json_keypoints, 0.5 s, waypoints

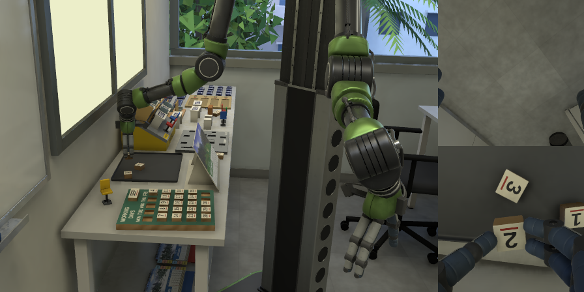R 296 -557 78, 0 0 -100, 52 86 0, 25, tips 0 -22 145, 12 20 147, -12 21 147. L 441 593 234, 0 0 -100, -100 0 0, 126, tips 0 75 145, 12 -74 147, -12 -74 147. Base. Camera 1198 956 720, -64 -69 -33, -74 67 3
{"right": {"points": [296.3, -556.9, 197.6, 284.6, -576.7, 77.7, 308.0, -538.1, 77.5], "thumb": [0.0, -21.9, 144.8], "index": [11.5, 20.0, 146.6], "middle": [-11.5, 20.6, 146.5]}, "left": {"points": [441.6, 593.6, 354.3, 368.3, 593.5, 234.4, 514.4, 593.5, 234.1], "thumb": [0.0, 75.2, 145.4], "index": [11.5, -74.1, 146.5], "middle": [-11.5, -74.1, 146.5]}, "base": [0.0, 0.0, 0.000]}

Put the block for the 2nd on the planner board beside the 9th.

{"right": {"points": [361.4, -386.9, 206.6, 352.4, -399.0, 86.6, 370.0, -374.4, 86.6], "thumb": [0.0, -11.4, 141.9], "index": [11.5, 11.5, 144.1], "middle": [-11.5, 12.2, 144.0]}, "left": {"points": [442.2, 593.9, 353.9, 368.8, 593.8, 234.1, 514.9, 593.8, 233.7]}}
